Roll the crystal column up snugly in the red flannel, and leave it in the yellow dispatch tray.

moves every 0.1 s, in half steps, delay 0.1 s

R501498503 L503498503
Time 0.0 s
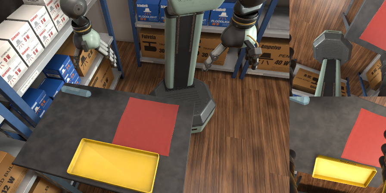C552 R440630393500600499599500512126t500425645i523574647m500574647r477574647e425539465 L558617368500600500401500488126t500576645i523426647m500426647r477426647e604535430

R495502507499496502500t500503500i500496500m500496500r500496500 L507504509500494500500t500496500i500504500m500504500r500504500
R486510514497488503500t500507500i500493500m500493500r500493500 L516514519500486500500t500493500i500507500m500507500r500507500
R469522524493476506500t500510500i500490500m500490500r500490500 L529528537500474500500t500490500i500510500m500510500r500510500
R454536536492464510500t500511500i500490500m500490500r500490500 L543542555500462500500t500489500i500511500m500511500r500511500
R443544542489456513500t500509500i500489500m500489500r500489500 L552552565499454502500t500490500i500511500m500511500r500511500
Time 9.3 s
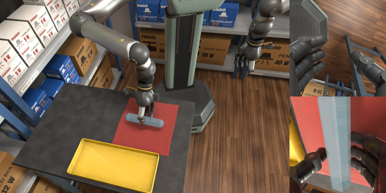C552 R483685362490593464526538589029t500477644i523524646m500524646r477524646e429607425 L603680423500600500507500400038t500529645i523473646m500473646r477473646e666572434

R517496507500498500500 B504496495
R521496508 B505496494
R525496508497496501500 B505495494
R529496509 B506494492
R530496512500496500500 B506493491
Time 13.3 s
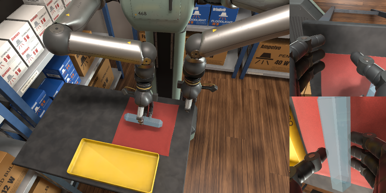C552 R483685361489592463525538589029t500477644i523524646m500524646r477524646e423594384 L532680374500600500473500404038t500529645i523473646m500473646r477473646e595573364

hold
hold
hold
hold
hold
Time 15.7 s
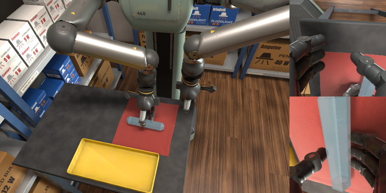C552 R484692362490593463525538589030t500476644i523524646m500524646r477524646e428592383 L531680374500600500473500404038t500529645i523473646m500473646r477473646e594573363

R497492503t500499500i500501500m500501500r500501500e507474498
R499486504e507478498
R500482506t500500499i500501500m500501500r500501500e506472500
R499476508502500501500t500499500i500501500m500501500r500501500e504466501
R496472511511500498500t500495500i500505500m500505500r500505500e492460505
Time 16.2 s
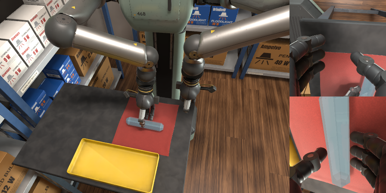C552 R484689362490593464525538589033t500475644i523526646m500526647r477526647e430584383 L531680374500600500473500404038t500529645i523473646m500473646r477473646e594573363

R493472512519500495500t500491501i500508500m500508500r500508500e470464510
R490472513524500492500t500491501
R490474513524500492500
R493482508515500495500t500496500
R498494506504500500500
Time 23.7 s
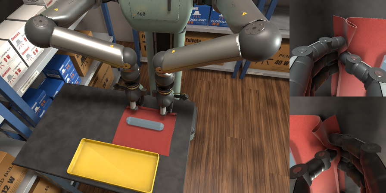C552 R474695386500600500527500596000t500490645i523497644m500508647r477501645e410589389 L507696379500600500473500404000t500510645i523501645m500493647r477499645e565585355

R495486492 L499484491
R494474483503500499500 L496472483503500499500
R491468473504500500500 L493466474
R488466463504500500500 L490466464505502498500
R488470454507500498500 L488468453507500498500
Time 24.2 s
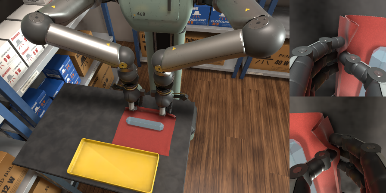C552 R472690381501600503527497596000t500490645i523497644m500508648r477501645e407584390 L506690374501600502473502404000t500509645i523501645m500493648r477499645e566580356

R486476447510500497500 L488476448507500498500
R486484447510500497500 L487484446510500497500
R485490449510500497500 L486490447511500498500
R487500456510500497500 L487498456510500497500
R490504466510500497500 L490504466510500497500e470498499
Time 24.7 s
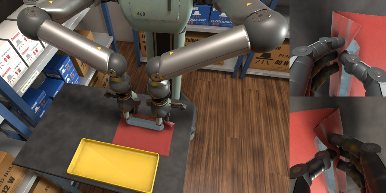C552 R469685367504599512527488595000t500491645i523497644m500508648r477501645e408583390 L502685359503599511473512404000t500509645i523501645m500493648r477499645e564579356

R493504478507500498500 L494504476508500497500e475502499
R497504490504500500500 L499502487505500498500e486506499
R499502497 L500502496
hold
hold
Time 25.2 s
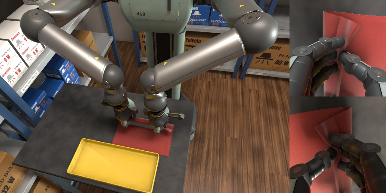C552 R467686362505598517527482595000t500491645i523497644m500508648r477501645e410584389 L500686354505598517473518405000t500509645i523501645m500493648r477499645e561579356

R500498500t500510496i500501500m500492497 Lt500492496
R498500499t500501498i500510502m500500499r500507501 L500498500t500501499i500491502m500499499r500493501
R498500499t500485500i500523503m500516500r500523502 L501498498t500516501i500480503m500484500r500477502
R499498497t500473500i500534502m500520499r500528502 L500498496t500527500i500468502m500475499r500471501
R498498489t500473501i500527501m500525500r500523501 L497500490t500526501i500475501m500478500r500477501
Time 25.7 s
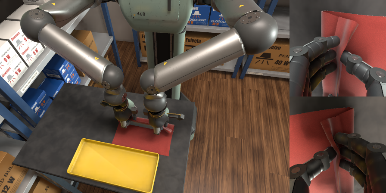C552 R467686362505598517527482595018t500482645i523515647m500518647r477517647e410584389 L500686354505598517473518405019t500519645i523485647m500482647r477482647e560579356

R496500481t500481500i500520500r500519500 L496502483499500502500i500480500m500483499r500482500
R494504476m500511499 L493504478i500489499
R494506472 L492506476
R494512472 L493512474
R493514474497500501500m500501500e518502492 L495514474498500499500i500499500m500499500
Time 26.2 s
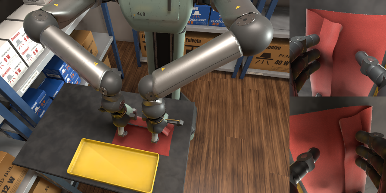C552 R465688355505598517527482595054t500463645i523534647m500535646r477536647e413585388 L498688347504598517473517405053t500536645i523465646m500465647r477465647e557580355

R495502481493500502500 L496502481493500502500
R497492492486500503500r500497500 L499490491486498503500
R502480507478500507500r500496500 L502478507479500505500
R507468522471500508500r500499500 L504470523471500508500
R516476547467500502500 L506478550471500514500
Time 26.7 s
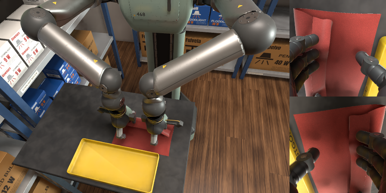C552 R465685353501600502527498596055t500463645i523535647m500536646r477535647e410580390 L498685346500600502473502404054t500537645i523464647m500465647r477464647e562577356

R527494568465500497500 L506494573471500519500
R526510566461500502500 L507510569465500519500
R516522553458500508500 L509522555460500515500e494512498
R510530534460500510500 L509530533461500511500
R505530515467500509500 L502530516465500508500
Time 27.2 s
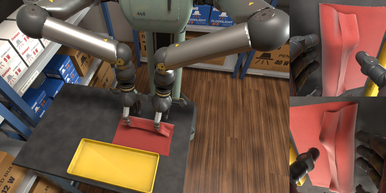C552 R470688367496594466526534591055t500463645i523535647m500536646r477535647e410583389 L500688360485594469475466409054t500537645i523464647m500465647r477464647e566579356

R503516503479498505500 L500518506479500505500
R501504503
hold
hold
hold
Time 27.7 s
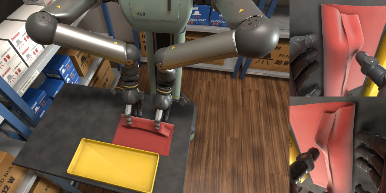C552 R470690367495590458524542587055t500463645i523535647m500536646r477535647e414585388 L500690361483590461476458413054t500537645i523464647m500465647r477464647e562582355

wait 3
R502500501
hold
hold
R499498502
R499500502t500504500i500496500m500497500r500496500 L499502502t500496500i500503500m500503500r500504500
R499504504t500507500i500493500m500493500r500493500 L499508502500502500500t500493500i500507500m500507500r500507500
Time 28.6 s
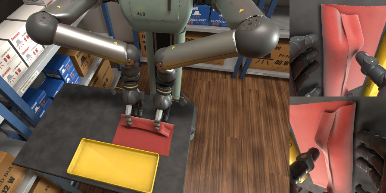C552 R471690367495590458524542587055t500463645i523535647m500536646r477535647e414585388 L500691361483590461476458413054t500537645i523464647m500465647r477464647e562582355

R499506502t500511500i500489500m500490500r500490500e506500496 L498508499t500489500i500510500m500510500r500511500
R501506498t500512500i500488500m500488500r500488500e503498499 L499506497t500488500i500512500m500512500r500512500
R500504496t500506500i500494500m500494500r500494500e498504499 L499504497t500495499i500502500m500502500r500503499
R498504495t500506500i500495500m500495500r500494500 L497504497t500483494i500509498m500509498r500509497
Rt500508498i500496499m500497499r500496499 L497504497t500470488i500514496m500515496r500516495
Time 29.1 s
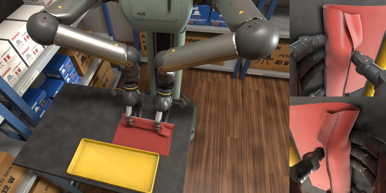C552 R470692366495590458524542587035t500472646i523524647m500525647r477525647e414586387 L499692360483590461475458413036t500527645i523475647m500474647r477474647e563584355

R499504497t500519494i500490497m500491498r500489497 L499504497t500468485i500517495m500518494r500519494
R499502497509500499500t500524491i500487496m500489497r500487496 L500502496507500498500t500467485m500519495r500519495
R500498496521502495500t500525491 L498498495519500495500t500468486i500512496m500517495
R497496490540502492500t500525491m500488497r500486496e456504519 L495496490539498489500t500469486r500518495e533504502
R497496486560500484500t500525491 L496494483560498484500i500511496e530528501
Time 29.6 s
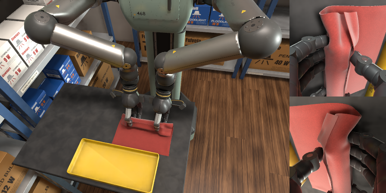C552 R470692365496595468525532591034t500473645i523521646m500525647r477525647e409585390 L499692358486594470474468409033t500525645i523480645m500475646r477474647e567583355

R496496481573500479500t500526490i500489496m500487496 L495496481574500481500t500471487m500516495r500517495e503530497
R496502481570500480500 L496500483571500483500i500511497
R497506486566502480500t500525491 L494504487567498483500t500471488e420512497
R497510490562502483500t500525491e579520468 L495508490562498483500e388506502
R500508494541502488500t500525490i500489496m500485496r500485495e570510474 L494504493540498490500e411502504
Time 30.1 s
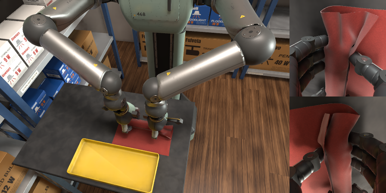C552 R468691360514595529526468591034t500474645i523520646m500526647r477525647e416589387 L498692354503594533474532409033t500525644i523479646m500474646r477474647e553588355

R503504499t500526490 Lm500516496e462502505
hold
Ri500488497
Rt500527489i500488496r500484495 L499500504
hold
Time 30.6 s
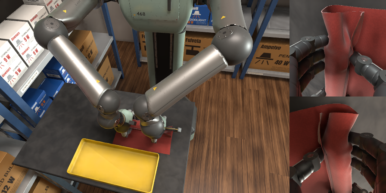C552 R468692360517590540524457587034t500474645i523520646m500526647r477525647e419589385 L498693354506590544475544413033t500525644i523479646m500474646r477474647e549588356

hold
R502500501t500526490r500485496 L498498499t500472488i500511496
R501496498t500517494i500496498m500491497r500492497 L497494497t500482493i500504498m500509498r500510497
R500490494497500501500t500500499i500508500m500502499r500503499 L497488492496500500500t500500499i500493500m500498500r500498499
R498482493490500503500t500490500i500515501m500509500r500510500 L498480493488500504500t500511500i500486501m500491500r500491500
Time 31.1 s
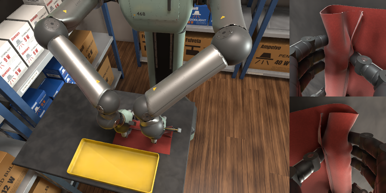C552 R468692359517590540524457587034t500474645i523521646m500526647r477525647e419588385 L497692353506590543475543413033t500525644i523478646m500474646r477474647e549587356

R500476504469500509500t500488500i500515501m500510500r500511500 L503476503469500507500t500514501i500485501m500490500r500490500e562482494
R501478515447500516500 L508480514448500512500t500513501i500490501e591488497
R505486526436500516500i500504500m500504500r500504500 L508486523436500516500t500507500i500496500m500496500r500496500e587490502
R508494529431500516500t500497500m500501500e475470516 L508494529431498518500t500502500m500499500e562488505
R507504526431500518500e511478498 L506506528430500520500
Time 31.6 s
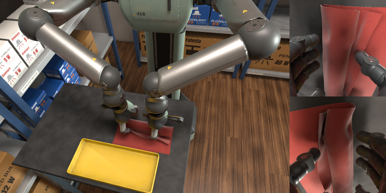C552 R468687361506600500527499596055t500463645i523536647m500536647r477536647e407580391 L498688354495600503473501404055t500537645i523464647m500464646r477464647e569582355

R505518519433500519500e542504480 L504518519433500519500
R505518510448500512500e550516476 L501518509449500515500
R502508505474500505500e528510487 L500508506476500508500
Re508504497
L500498500
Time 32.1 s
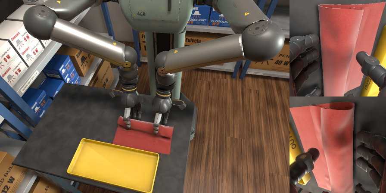C552 R469690363494590458525542587055t500463645i523535647m500536647r477536647e415581388 L498691357482590461476458413055t500537645i523464646m500464646r477464647e567586355

hold
hold
R503504499t500501500i500498500m500498500r500498500 L500504500t500498500i500502500m500502500r500502500
R501510496t500505500i500495500m500495500r500495500 L499508497t500495500i500505500m500505500r500505500
R500508496t500508500i500491500m500492500r500491500 L499508497499500497500t500491500i500508500m500508500r500509500
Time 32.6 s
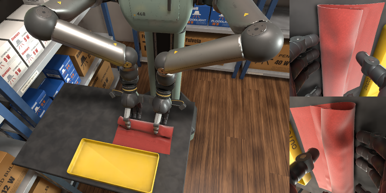C552 R469691363494590458524542587053t500463645i523534647m500534647r477534647e415582387 L498692356482590461476458413053t500536645i523466646m500466646r477466647e567586355

R500504496t500511500i500489500m500489500r500489500 L497504497t500489500i500511500m500511500r500511500
R499504497t500512500i500489500m500489500r500489500 L497504497500500500500i500508500m500508500r500508500
R499504497t500504500i500498500m500498500r500498500 L499504497t500490498i500505499m500505499r500505499
R501502498t500516496i500492498m500492498r500491498 L501502498t500478492i500511497m500511497r500512497
R501502498503500499500t500528489i500486495m500485495r500484495 L499502497503500499500t500467485i500517495m500518495r500518495
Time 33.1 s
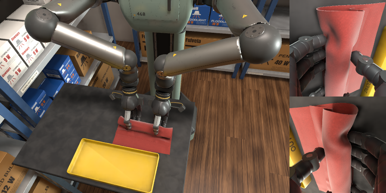C552 R469693361494590458524542587035t500473645i523524647m500525647r477526647e415583387 L498693355483590461475458413035t500527645i523477646m500474646r477474646e566587355

R500500496514500497500t500531486i500483494m500482494r500481494 L500500496512500496500i500516495r500519494
R498496493529500492500t500531486 L498498493528500494500t500467485m500519495
R499496487551500485500i500488496m500483495e450530519 L494498487550498487500i500512496e516506502
R496498481567500481500t500530487r500482495e463544513 L494496483567498481500t500469486i500511497
R496500481573502479500 L493500484574498481500m500518495r500518495
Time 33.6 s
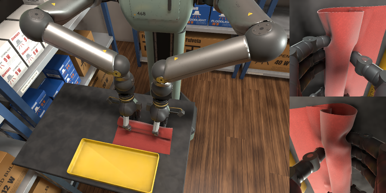C552 R468692359503600492526507596033t500473645i523519645m500525646r477526647e407586391 L498692353494600494473493404033t500525644i523481645m500474647r477475646e567587355

R497504486565502482500 L494504487566498485500t500470487i500511497r500517495
R498506489560500484500e572516470 L495506490561500485500e401512500
R500506496553500486500e590506466 L497506497553500486500i500510497m500518495e388504508
R506502513531502491500 L501502515531498493500t500471488
R511500539 L506500539r500516496
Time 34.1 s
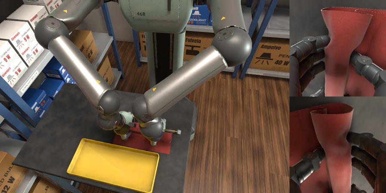C552 R468692357517590540523456587033t500474644i523520645m500525646r477526647e421589385 L497693351506590543475543413033t500525644i523481645m500474647r477476646e548589356

R520500566 L514498568
R522498577 L518500580m500517495e546500497
R518498565 L515500566t500472488
R513500544 L511500545
R508500523 L503500525
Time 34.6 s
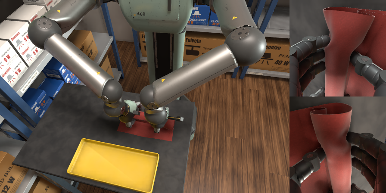C552 R472692373517590540524457587033t500474644i523520645m500525646r477526647e412590388 L501693367506590543475543413033t500525644i523481645m500474647r477476646e559589355

hold
R503498503
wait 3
L499500504
R502498501t500527489i500490497m500486496r500484495 L499500502t500476490i500508497m500515495r500513496
R501498498t500513496i500501500m500495499r500494498 L498498499t500489497i500498500m500505498r500504499
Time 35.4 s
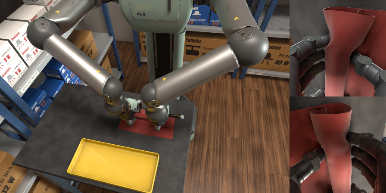C552 R473692374518590541524456587033t500474644i523520645m500525646r477526647e411591388 L502693368506590544475544414033t500525644i523481645m500474647r477476646e559589355

R500492494497502501500t500496500i500512501m500507500r500505499 L498492495497500501500t500506500i500488501m500495499r500493500
R499484491495502502500t500489500i500515501m500510500r500509499 L497484492493500502500t500512501i500484501m500491500r500489500
R497478497481500505500t500487501i500516501m500511500r500510500e484472507 L500478496479498505500t500514501i500485501m500490500r500488500
R497478507459500512500i500508500m500507500r500507500e470462516 L504478506458500509500t500510501i500492501m500493501r500493500
R503484520440500517500t500495500i500503500m500503500r500503500e475460516 L508484518439500515500i500497500m500497500
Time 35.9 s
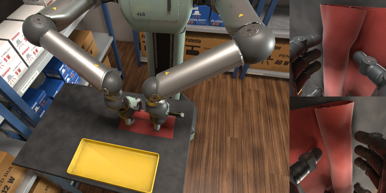C552 R472689372513596526526472592053t500464645i523536646m500535646r477535647e407585390 L501689366502596528474528408054t500536645i523465647m500465647r477465646e565584355

R507492531428500519500t500499500e498460506 L508490529426500519500t500501500e532468506
R507500533426500519500e539464487 L509500531426500519500e491482501
R504514523429500517500e581488467 L507514522431500518500e452508496
R503518510440500516500 L502520511442500516500e427524495
R503512503467500509500 L500512506466500510500
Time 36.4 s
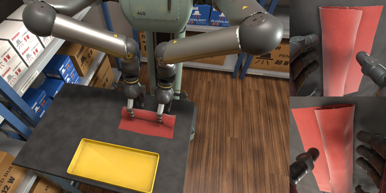C552 R473690377495592462525538589055t500463645i523536646m500536646r477536646e421579385 L503691371484592465475462411055t500537645i523464646m500464646r477464646e560582355

hold
hold
L499500502
hold
Rt500501500 Lt500499500m500501500r500501500
R502502501498500499500t500504500i500496500m500496500r500496500 L500502500500502500500t500496500i500504500m500504500r500504500
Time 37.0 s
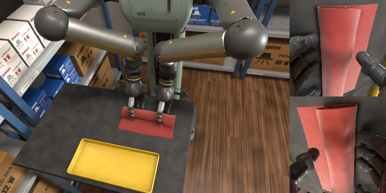C552 R473690377494591458524542588055t500463645i523536646m500536646r477536646e424580384 L502691371483590461476458413055t500537645i523464646m500464646r477464646e557583355

R501504498t500508500i500493500m500493500r500492500 L498504499t500492500i500507500m500508500r500508500
R499506497t500511500i500490500m500489500r500489500 L497506497t500489500i500511500m500510500r500510500
R499506497t500512500i500488500m500488500r500488500 L497504497t500488500i500512500m500512500r500512500
R500504496t500505499i500497500m500497500r500498500 L499504497t500494499i500503500m500503500r500503500
R500502496t500517495i500491498m500492498r500491498 L500504496t500482494i500509498m500510498r500510498
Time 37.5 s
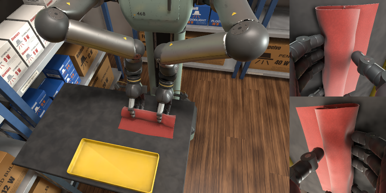C552 R473692376495590458524542587035t500472645i523525646m500526647r477526647e424581384 L502692370483590461475458413035t500527645i523475646m500474647r477474647e558585355

R499502497t500529487i500486495m500484495r500484495 L499502497t500470487i500515495m500517495r500517495
R499504497t500534484i500482494m500480494r500480494 L499502497t500468485i500517495m500519494r500519494
R499502497510500497500 L497502497510500497500i500513496
R500498496524500494500i500486496 L498498495524498494500t500470486m500517495r500517495
R500498489546500488500t500532485e411518530 L494498489543498489500t500470487e565512504
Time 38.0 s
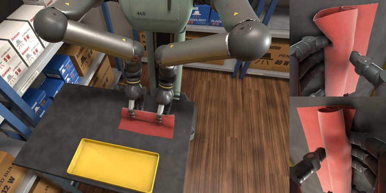C552 R473692374495592462525538589034t500475644i523521645m500526646r477526647e418581386 L502693368484593466474463411032t500525644i523480645m500475646r477475646e563584355

R498498482565500482500e407538535 L494498483562498483500t500471487i500511496r500516495e555532502
R496498481574500480500e446536522 L492500482574498481500m500517495e518528498
R496502481574500480500m500480494e496530499 L494502483576500482500
R498506484572502481500e535532481 L495506485573500483500e431516497
R501504487556502483500 L495506492557498486500t500470487r500517495e417508498
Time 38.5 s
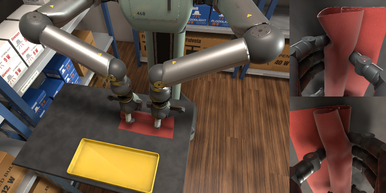C552 R471692370512597522525475594034t500475644i523522645m500527647r477526647e409589389 L501692364502597526473525407033t500525644i523480645m500475646r477475646e562589355

R502502494530502490500 L494502498528498494500e449502499
Li500512496r500518495
Lm500518495
hold
Rm500480494r500481494 L498500506498498499500t500471487m500517495r500517495
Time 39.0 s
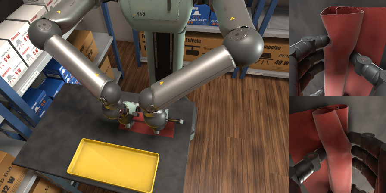C552 R471692370518590540523456587034t500475644i523522645m500527647r477526647e413591388 L500693363506590544475544414032t500525644i523480645m500474646r477475646e556589355

R503498497t500522491i500492497m500487496r500487496 L496498500t500480492i500505498m500511497r500511497
R502496494t500504498i500504500m500499499r500499499 L494496498t500498499i500494501m500499500r500499500
R500488494495500502500t500490501i500513501m500508500r500508500 L495488496496500500500t500511501i500486502m500491500r500491501
R500480494488500504500t500487501i500514501m500509500r500509500 L498480495488500504500t500514501i500485501m500490500r500490500
R499478502469502509500t500485501i500512501m500509500r500509500 L503478503469500507500t500515501m500491500r500490500
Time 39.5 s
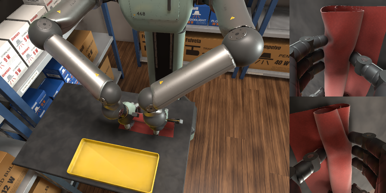C552 R471691368517591538523459588039t500472644i523528646m500530646r477529647e412589388 L500691362506591542475542413039t500527644i523472646m500470647r477471646e558587355

R501480515447502514500t500492500i500505500m500504500r500505500 L506478513447500514500t500508500i500495500m500496500r500495500
R505486526433500517500t500497500r500502500e469466518 L508486524433500517500t500503500r500499500e560468506
R509494533426500520500e504466501 L507494531426498520500e528470506
R506508528428500519500t500501500e541486482 L507508526428500519500t500499500
R504520517433500517500e576512465 L506520517431500518500
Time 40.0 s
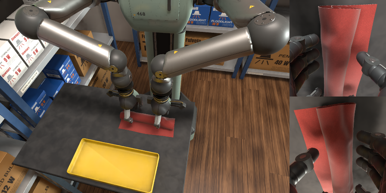C552 R472688372501599483526516595056t500462645i523536646m500536646r477536647e409581390 L501688365491599487473485405056t500538645i523464647m500465647r477464646e567580356

R503516508453500510500 L501518509454500514500
R503506503479500505500 L498506506480502507500
hold
hold
hold
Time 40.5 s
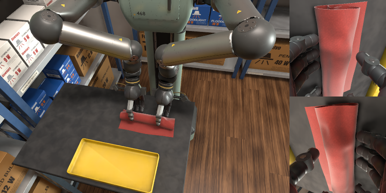C552 R472690373495590458525542587055t500463645i523536646m500536646r477536647e419583386 L501691366482590461475458413055t500537645i523464647m500465647r477464646e561583355

L499500502
hold
L499500502
L499500502
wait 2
R500502500t500502500i500498500m500498500r500498500 L499502502500498500500t500498500i500502500m500502500r500502500
R499506497t500506500i500494500m500494500r500494500 L500506500t500494500i500506500m500506500r500506500
R497508497t500509500i500491500m500491500r500491500 L499506497t500491500i500509500m500509500r500509500
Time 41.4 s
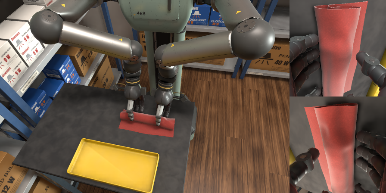C552 R472691372495590458524542587054t500463645i523535646m500535646r477535647e418584386 L501692366483591461476458413054t500537645i523465647m500465647r477465646e560584355

R498506495t500511500i500489500m500489500r500489500 L498504495t500488500i500511500m500511500r500511500
R500504496i500493500m500493500r500493500 L498502495498500499500t500494500i500504500m500503500r500503500
R501502498t500508498i500496499m500496499r500496499 L499502497t500490498i500505499m500505499r500505499
R501502498t500501500i500499500m500499500r500499500 L499502497t500478492i500512497m500512497r500512497
R499502497t500503500i500497500m500496500r500495500 L501502498503500499500t500468485i500518494m500519494r500519494
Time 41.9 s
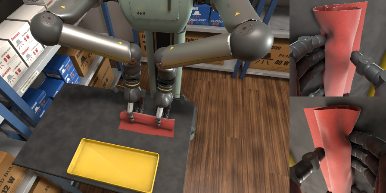C552 R472692371495590458524542587035t500473645i523525646m500526646r477526647e418585386 L500693365483590461476457413035t500526645i523475646m500474646r477474646e560585355

R498500495512500496500t500499500i500496500 L500500496514498497500t500468485i500516495
R498496493529500492500i500496500m500495500 L497496492529498492500m500519494
R499494487550500487500t500512497i500496499m500495499r500494498e431524529 L495496485550500487500e555522502
R496496481569500484500t500525491i500491497m500489496r500488496e439538526 L494498483567500483500r500518495e536536501
R493498478574500480500t500536485i500485495m500484494r500482494 L495500481574498481500t500470486
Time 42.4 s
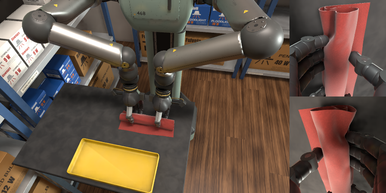C552 R471692369501599484527515595035t500470645i523521646m500523647r477524647e406588391 L500692363491599487473485405033t500525644i523479646m500474646r477475646e569587355

R495502481573500479500t500534485i500487495r500482494 L494502483574498481500
R495506485569500482500e560514472 L497506486571498483500e413516496
R497504490551500485500e565504470 L497504492550498487500e416502502
R500500496524502494500t500533486 L497500497521498495500
hold
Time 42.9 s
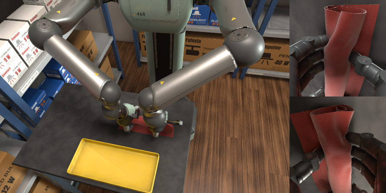C552 R470692365518590540523457587033t500473644i523520645m500524646r477525647e415591387 L499693359506590543476543413032t500525644i523479646m500474646r477475646e554589355

Ri500487496
hold
hold
R501498498t500532486 L498498499t500471487m500518495r500518495
R501496496t500522492i500494498m500491497r500489496 L499494497t500481493i500506498m500511497r500511497
